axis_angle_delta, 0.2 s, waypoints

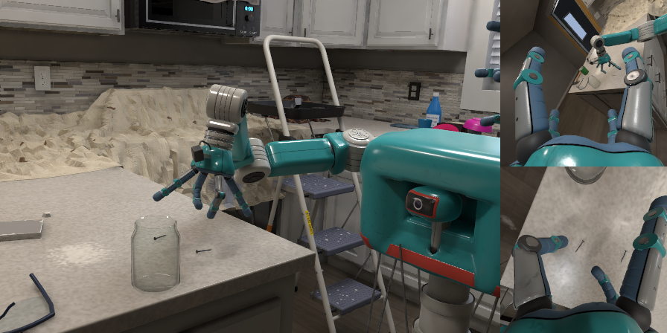R 602 -207 85, 27 5 -96, -21 -97 -12, 50, tips 0 -37 119, 96 0 109, 0 26 112, -96 0 108. L 336 185 367, 58 -81 -7, -81 -59 2, 126, tips 0 73 123, 73 0 123, 0 -73 123, -73 0 123. Camera 1111 541 372, -62 -75 -21, -77 63 4

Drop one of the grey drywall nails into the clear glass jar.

right position: -0.1 0.0 -0.6; rotation: -0.23 0.82 0.53 5.7; gripper: 3.5; thumb: 0.0 1.1 -0.8; index: 0.0 0.0 0.1; middle: 0.0 -0.6 -0.1; ring: 0.0 0.0 0.0
left position: 0.0 0.0 0.0; rotation: 0.09 -0.94 -0.34 0.1
